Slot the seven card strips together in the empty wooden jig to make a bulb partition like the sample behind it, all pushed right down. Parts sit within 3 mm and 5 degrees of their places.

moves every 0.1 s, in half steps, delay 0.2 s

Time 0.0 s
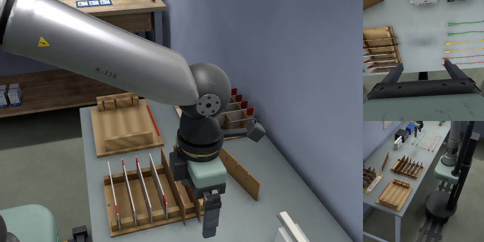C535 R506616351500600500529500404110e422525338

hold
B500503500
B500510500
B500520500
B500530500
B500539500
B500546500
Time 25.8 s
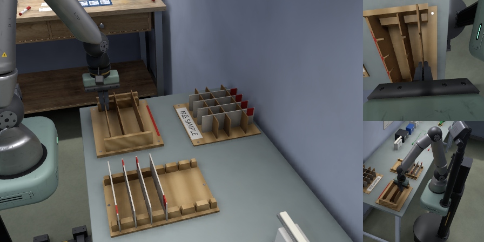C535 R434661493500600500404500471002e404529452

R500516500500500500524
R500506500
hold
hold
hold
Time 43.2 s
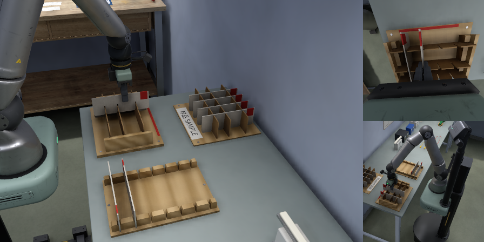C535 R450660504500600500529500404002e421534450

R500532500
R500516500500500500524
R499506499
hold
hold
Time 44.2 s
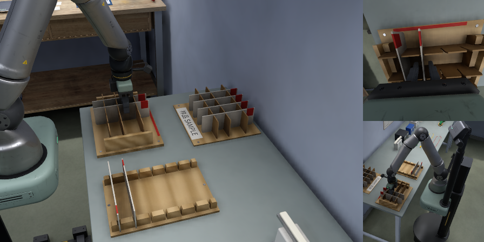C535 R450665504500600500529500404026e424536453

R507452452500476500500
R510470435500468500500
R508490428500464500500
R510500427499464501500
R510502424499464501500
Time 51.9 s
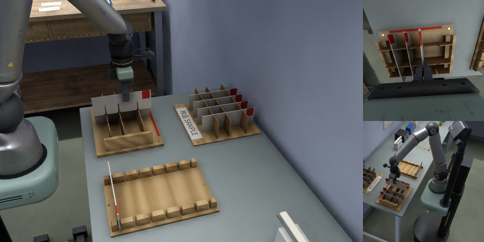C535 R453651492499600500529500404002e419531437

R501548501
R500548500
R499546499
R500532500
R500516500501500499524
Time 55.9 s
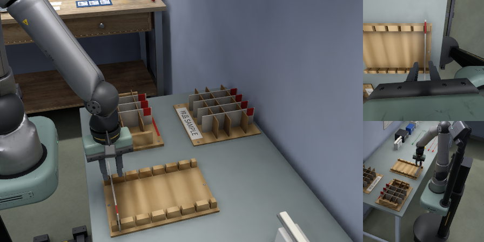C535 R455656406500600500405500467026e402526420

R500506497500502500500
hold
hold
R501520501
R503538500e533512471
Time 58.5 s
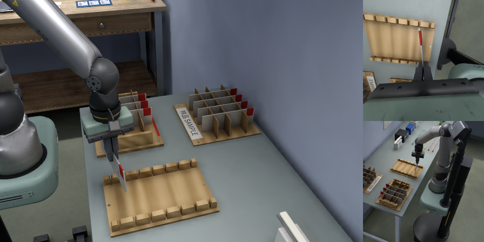C535 R456644417500600500416500446002e390524430

R500500561500464500500
R500500561500464500500
R502500562503464500500
R502500562503466500500
R500502561500466500500
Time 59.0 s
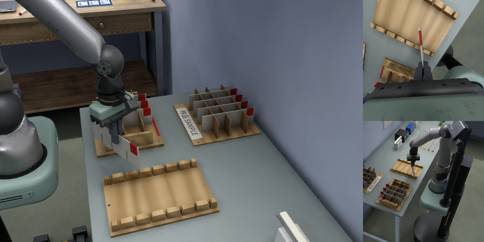C535 R456644434500600500439500421002e389524433

R500500561500464500500
R503500561500464500500
R503500561500464500500
R502500562501464501500
R500500561501466501500
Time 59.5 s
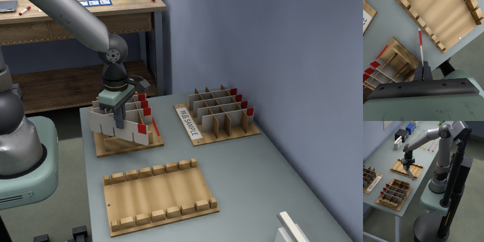C535 R456644451500600499470499405002e391524433

R500500561501464499500
R500500561501464499500
R502500562500466500500
R502500562500466500500
R500502558501466501500e538508494
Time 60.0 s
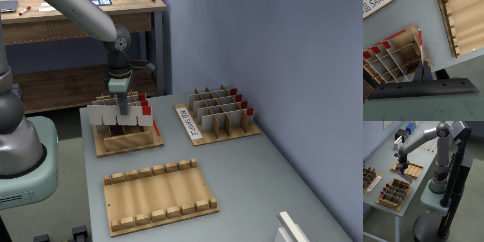C535 R456644469500600500504500400002e398525434

R500506552501468501500
R504512538500476500500
R500518525500486500500
R500512511501494499500
hold
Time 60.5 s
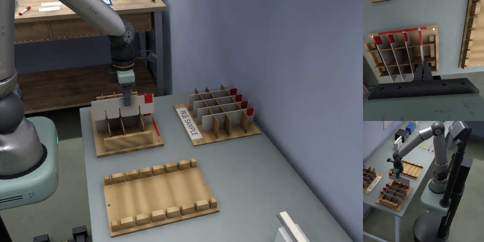C535 R456646481499600500528500404002e408528433

hold
hold
R501514499
R501530499
R503536500
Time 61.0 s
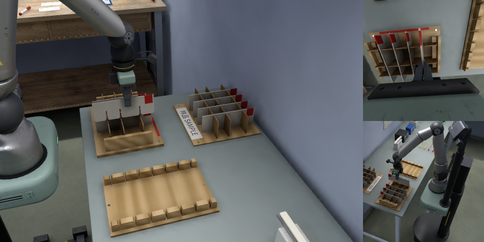C535 R456648481500600500529500404002e410528433

R500536500
R499542499
R500548500
R501550501
R500546500
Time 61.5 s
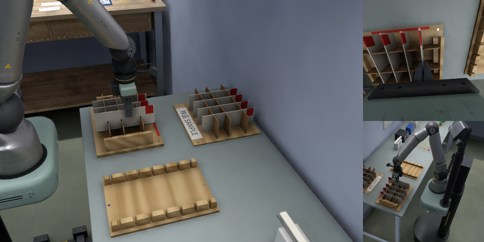C535 R456660481500600500529500404002e420532434

R500530500499500501500
R500516500499500501524
hold
hold
hold
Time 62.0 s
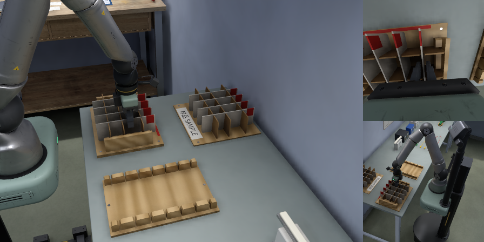C535 R456667481499600499529500404026e427535437

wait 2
R500476500
R500450500500500500515
R499424499
R500408500500500500520
R500402500
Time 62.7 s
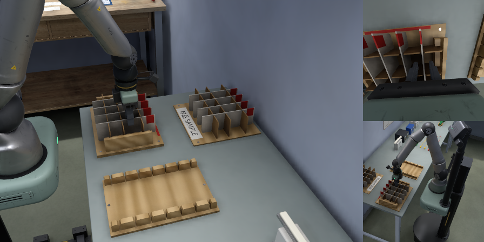C535 R456659481499600499529500404041e418531434

R500408500500500500509
R500430500
R500454500
R500478500
R500492500
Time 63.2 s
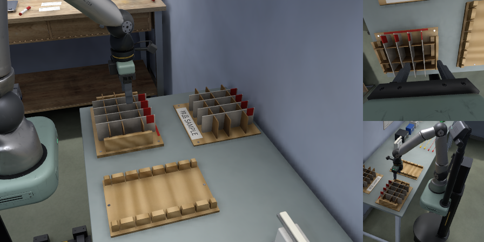C535 R456636481500600500529500404070e398525435

hold
hold
hold
hold
hold
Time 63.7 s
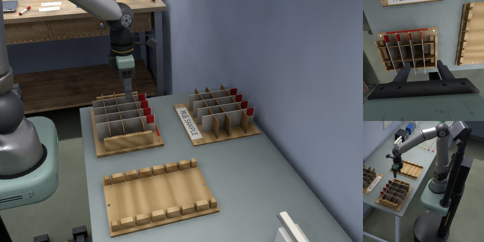C535 R456634481500600500529500404070e397525435

hold
hold
hold
hold
hold
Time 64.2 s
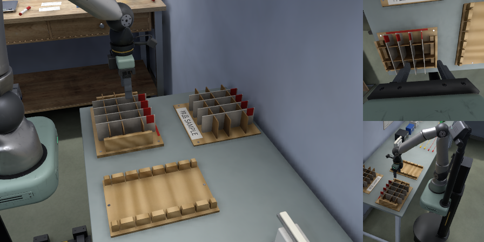C535 R456634481500600500529500404070e397525435

done
